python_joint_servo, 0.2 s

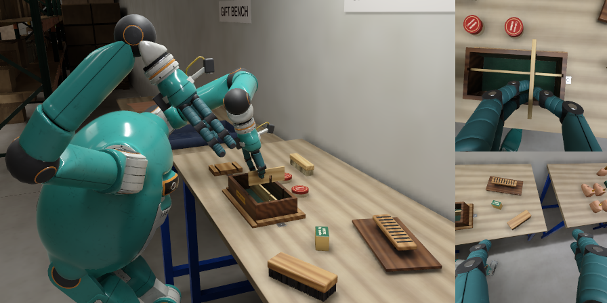R joints 104 134 -33 98 -60 98 -95, 351 -493 360, 57 1 -82, 22 -97 14, 126, tips 0 -75 146, 12 74 147, -12 74 147. L joints 141 32 -79 98 -79 99 27, 437 -51 126, 25 17 -95, 37 -93 -7, 0, tips 0 9 145, 12 -8 146, -12 -7 146. Torso joints 368. Base. Camera 416 -1294 594, -5 95 -31, 100 5 -4
right.servo_j([1.823, 2.340, -0.572, 1.715, -1.045, 1.709, -1.662])
right.gripper.move(0.126)
right.move_thumb(0.000, -0.075, 0.146)
right.move_index(0.012, 0.074, 0.147)
right.move_middle(-0.012, 0.074, 0.147)
left.servo_j([2.459, 0.555, -1.383, 1.710, -1.385, 1.722, 0.471])
left.gripper.move(0.000)
left.move_thumb(0.000, 0.009, 0.145)
left.move_index(0.012, -0.008, 0.146)
left.move_middle(-0.012, -0.007, 0.146)
torso.move(0.368)
base.move(0.000, 0.000, 0.000)

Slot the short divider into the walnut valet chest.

right.servo_j([1.823, 2.340, -0.573, 1.714, -1.045, 1.709, -1.663])
left.servo_j([2.459, 0.554, -1.383, 1.709, -1.385, 1.722, 0.470])
left.move_thumb(0.000, -0.015, 0.130)
left.move_index(0.012, 0.014, 0.134)
left.move_middle(-0.012, 0.014, 0.134)
